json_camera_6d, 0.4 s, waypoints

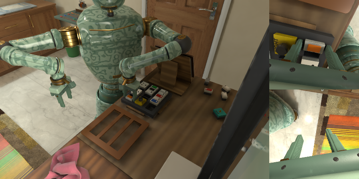R -351 57 922, 1 77 64, -27 62 -74, 57. L -27 42 1018, 2 76 65, -81 -37 46, 57. Base. Camera 740, -1 -77 -64
{"right": {"position": [-0.351, 0.057, 0.922], "rotation": [0.963, 0.162, -0.216, -0.269, 0.616, -0.740], "gripper": 0.057}, "left": {"position": [-0.027, 0.042, 1.018], "rotation": [-0.588, 0.532, -0.609, -0.809, -0.370, 0.457], "gripper": 0.057}, "base": [0.000, 0.000, 0.000]}

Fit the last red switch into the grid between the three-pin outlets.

{"right": {"position": [-0.351, 0.057, 0.922], "rotation": [0.963, 0.162, -0.215, -0.269, 0.616, -0.740], "gripper": 0.057}, "left": {"position": [0.004, 0.005, 0.986], "rotation": [-0.380, 0.614, -0.692, -0.925, -0.234, 0.301], "gripper": 0.057}, "base": [0.000, 0.000, 0.000]}
